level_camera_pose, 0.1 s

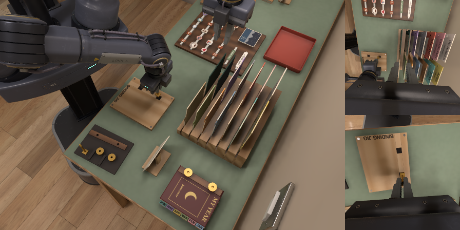R -59 771 538, -4 99 17, 54 -12 83, 5. L 126 542 541, 0 100 0, 85 0 -53, 18. Base. Camera 1654, -1 87 49, 100 1 0
R485693385496599517554488583005 L532635385500600500585500447018 B500500500

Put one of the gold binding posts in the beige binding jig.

R486694385496598517554488583000
